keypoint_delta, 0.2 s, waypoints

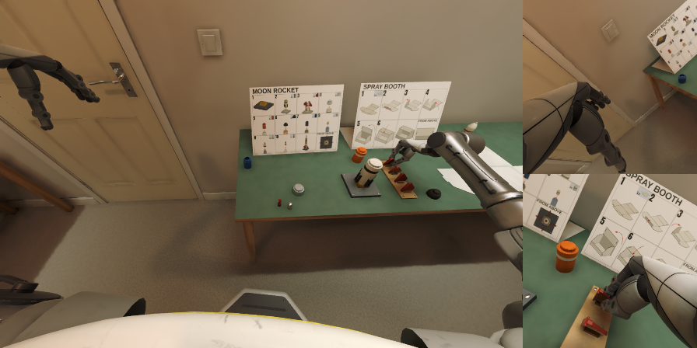R 586 554 554, -18 98 6, -4 -7 100, 0, tips 16 38 134, 26 54 135, 6 55 134, -11 44 66. L -442 209 379, 0 100 0, -9 0 -100, 104, tips 9 10 133, 25 -112 135, 7 -113 135, -11 -113 131. Base. Camera 592, 0 76 65, 100 0 0

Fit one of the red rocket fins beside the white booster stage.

R497461497501499504501500495t502518494i498494498m499494496r500501495 L500500500500500500500500500 B500501500
